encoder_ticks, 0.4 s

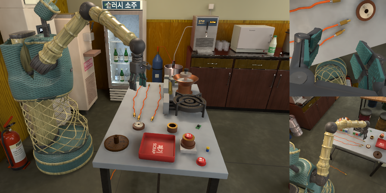R joints 136 0 -44 83 33 -67 -3, 761 -573 1013, 0 0 -100, -73 -69 0, 69. Torso joints 508. Camera 743 -1652 1448, 5 90 -43, 100 -5 0
3592,2044,1542,2991,2419,1291,2017,69,508

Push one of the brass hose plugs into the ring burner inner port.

3532,2040,1520,2957,2470,1289,2195,31,508
